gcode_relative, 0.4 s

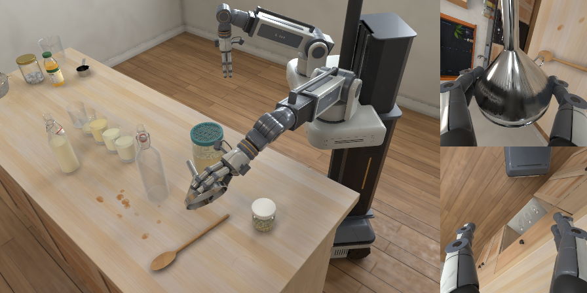R 441 -169 1056, 0 0 -100, 0 100 0, 126, tips 0 -75 146, 12 74 147, -12 74 147. L 542 683 1155, 75 49 -43, -21 -45 -87, 112, tips 0 67 146, 12 -57 147, -12 -67 147. Camera 481 1356 1899, 1 -75 -66, -100 4 -7

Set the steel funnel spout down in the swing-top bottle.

T1 G91 G1 X0.3 Y-0.2 Z-0.2
T2 G91 G1 X26.9 Y-31.4 Z49.7 A16.0 B10.9 C2.5 S97.1
